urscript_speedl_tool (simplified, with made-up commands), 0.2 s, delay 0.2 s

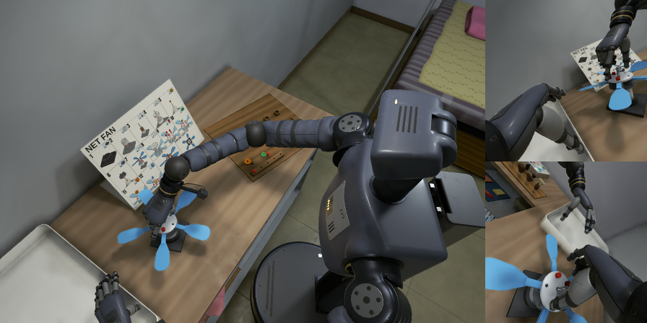R -216 932 386, -13 99 2, -46 -4 -89, 61, tips 15 -6 124, 15 98 125, 6 43 74, -10 41 66, -21 39 60. L -293 938 181, -10 82 56, 60 50 -62, 96, tips 15 12 123, 21 -106 124, 4 -106 125, -13 -107 122, -28 -104 102. Base. Camera 1088, 4 82 57, 100 -5 0

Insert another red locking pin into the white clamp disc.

right: speedl(in_tool([0.058, -0.215, 0.000, 0.03, 0.17, -0.02]), a=5)
right: rq_move(180)
right: set_thumb([0.000, 0.049, 0.001])
right: set_index([0.000, -0.044, 0.000])
right: set_middle([0.000, 0.000, 0.000])
right: set_ring([0.000, 0.000, 0.000])
right: set_little([0.000, 0.000, 0.000])
left: speedl(in_tool([0.000, 0.000, 0.000, 0.00, 0.00, 0.00]), a=5)
left: rq_move(0)
left: set_thumb([0.000, 0.000, 0.000])
left: set_index([0.000, 0.000, 0.000])
left: set_middle([0.000, 0.000, 0.000])
left: set_ring([0.000, 0.000, 0.000])
left: set_little([0.000, 0.000, 0.000])
set_base([0.000, 0.000, 0.00])
